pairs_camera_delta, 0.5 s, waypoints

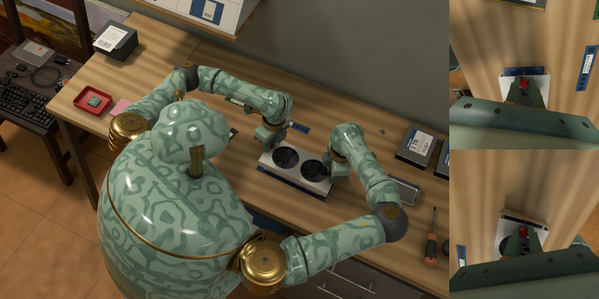R 329 81 1575, -2 56 83, 1 83 -55, 17. L 140 -10 1630, -3 56 83, 71 -57 41, 17. Base. Camera 1419, 2 -56 -83

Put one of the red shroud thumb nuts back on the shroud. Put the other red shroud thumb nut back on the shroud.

R: position x=-1 y=-1 z=-1 rotation rx=+1.1 ry=-24.7 rz=-37.0 grip=+16 | L: position x=+1 y=-1 z=-3 rotation rx=+0.9 ry=-24.4 rz=-36.4 grip=+16
